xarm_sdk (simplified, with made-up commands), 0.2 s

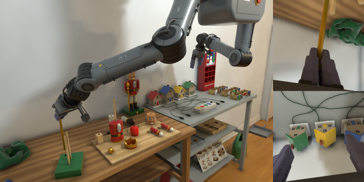R 398 -299 311, 27 -8 -96, -4 99 -9, 94. L 298 758 222, 72 24 -65, -32 95 0, 9. Base. Camera -495 908 520, 79 -56 -27, -59 -81 -5
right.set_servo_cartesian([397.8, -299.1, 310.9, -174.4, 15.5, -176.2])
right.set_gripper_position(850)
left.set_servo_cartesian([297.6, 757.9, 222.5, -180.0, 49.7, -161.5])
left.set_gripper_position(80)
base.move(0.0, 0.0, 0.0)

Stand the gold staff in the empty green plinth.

right.set_servo_cartesian([397.8, -299.2, 310.9, -174.5, 15.5, -176.2])
left.set_servo_cartesian([296.6, 760.4, 206.3, -179.8, 49.6, -159.9])
left.set_gripper_position(1)
